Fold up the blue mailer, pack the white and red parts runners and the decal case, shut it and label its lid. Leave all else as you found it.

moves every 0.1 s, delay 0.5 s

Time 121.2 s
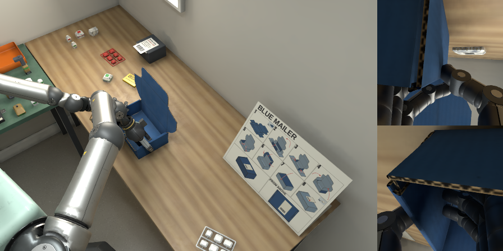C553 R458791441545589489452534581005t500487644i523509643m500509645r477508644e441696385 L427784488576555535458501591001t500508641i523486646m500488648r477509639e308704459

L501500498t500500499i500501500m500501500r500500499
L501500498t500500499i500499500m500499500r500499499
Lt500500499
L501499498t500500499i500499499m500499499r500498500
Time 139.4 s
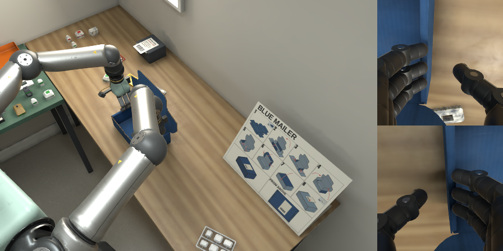C553 R467778439499600502439498579028t500476645i523522646m500521646r477521646e474681368 L427778491502600499439502579029t500524645i523477647m500478647r477478647e367685452

R498468497i500499499m500499499r500499499 L498468497i500502499m500502499r500502499
R497479496i500497499m500497499r500497498 L497478496i500504498m500504498r500504498
R499493497r500497498 Lm500504498
Rr500498499 Lm500503499r500503499
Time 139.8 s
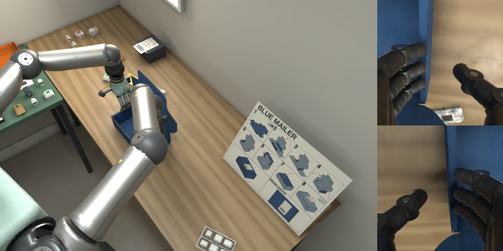C553 R468777439500600501439499579032t500476645i523525648m500525648r477525648e474681368 L427777491500600498439501579032t500524645i523475648m500474648r477475648e367684452

hold
Rm500499499
hold
L498498497
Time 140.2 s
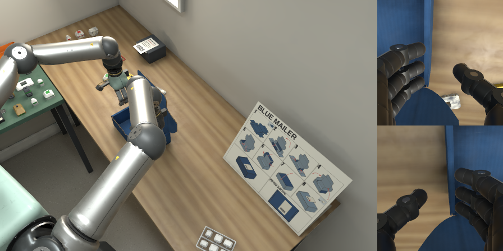C553 R467767438500600500439500579032t500476645i523525647m500525647r477524647e472674367 L426767491500600500439500579031t500524645i523476647m500475647r477475647e365678452

R499499498
R499500498 L499499498
hold
hold
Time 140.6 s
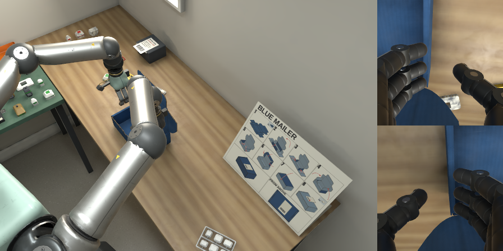C553 R468768438500600499439501579030t500476645i523524647m500523647r477523647e472674367 L427768491500600500439500579029t500524645i523477647m500477647r477477647e365678451

hold
Rt500496501i500505501m500503501r500505501
Rt500483505i500520503m500516504r500522503
Rt500468505i500547500m500535504r500551499
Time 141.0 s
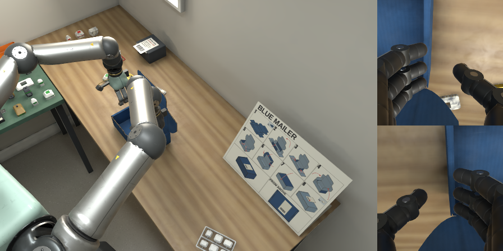C553 R467768438500600499439501579030t500476645i523524647m500523646r477523647e472674367 L426768491500600500439500579029t500524645i523477647m500477647r477477647e365678452

Rt500455500i500570484m500544500r500563490
Ri500560480m500537496r500553484
Rr500529486
Rt500486496i500515489r500514490
Rr500511492
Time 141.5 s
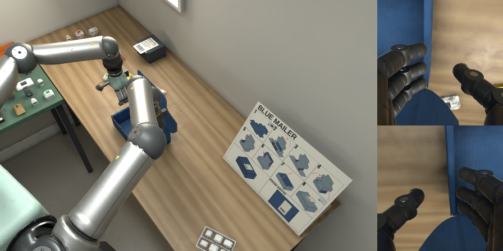C553 R467768438500600499439501579045t500468647i523534649m500531649r477534649e472674367 L426768491500600500439500579029t500524645i523477647m500477647r477477647e365678452

Rt500495498
Lt500504501i500495502m500497501r500495501
Lt500517505i500478504m500484504r500478504
Rr500501499 Lt500532505i500447498m500466504r500449499
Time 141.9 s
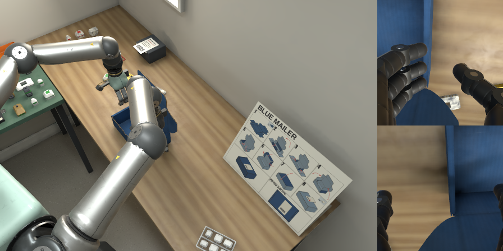C553 R467768438500600499439501579124t500430647i523599632m500572647r477593637e472674367 L426768491500600500439500579029t500524645i523477647m500477647r477477647e365678452

Lt500545500i500438489m500456500r500437489
Li500443480m500463496r500447484
hold
Lt500514496r500484489
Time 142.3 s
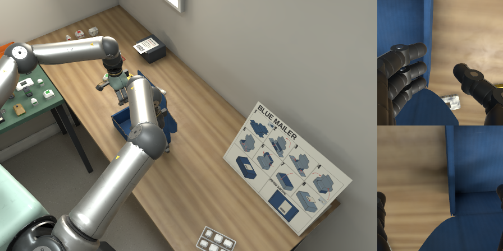C553 R467768438500600499439501579126t500425645i523602629m500574647r477602630e472674367 L426768491500600500439500579032t500526645i523475647m500476647r477475647e365678452

Lt500508497i500492494r500490492
Rm500499500 Lt500504498m500499500
R510497488501503500500t500504500m500496500 L489499504500492499500t500498499m500503500
R526493472502507500500t500507500m500493500 L473500512500479498500t500497501m500507502r500499499
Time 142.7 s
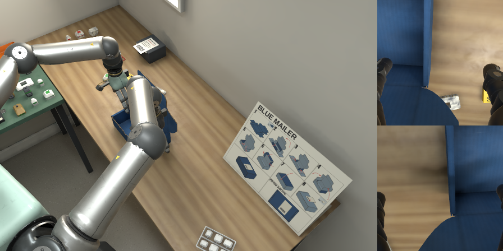C553 R467768438500600499439501579126t500424645i523602629m500574647r477602629e472674367 L426768491500600500439500579116t500566648i523409638m500432649r477411639e365678452

R536491461502510501500t500510500m500490500 L462501517500471498500t500487504i500503503m500523505r500502502
R537491459502511501500t500511500m500489500 L461501517500470498500t500499499i500501500m500500499r500500499
R538493459502511501500t500509500m500489500e531497459 L461502518500470498500t500497499m500499498
R539495459502511501500t500508500m500489500e527497458 L460502519500470497500t500497497i500498498m500497496e467505507
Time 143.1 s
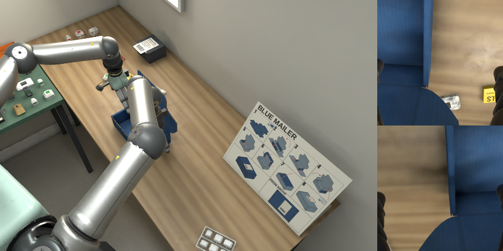C553 R467768438500600499439501579126t500424645i523602629m500573647r477602629e472674367 L426768491500600500438500578126t500574646i523397629m500426647r477398630e365678452

R538497460502511501500t500506499m500489500e523500459 L461501518500470497500t500493498m500505498e469502505
R538498460502511501500t500506499m500489500e521502459 L461501518501470498500t500490499m500509499e472500503
R538500459501511501500t500507499m500489497 L461501518501470498500t500490500m500510500e474502502
R538500459501511500500t500508499m500488492 L461501518500470498500t500492500m500510500e474505501
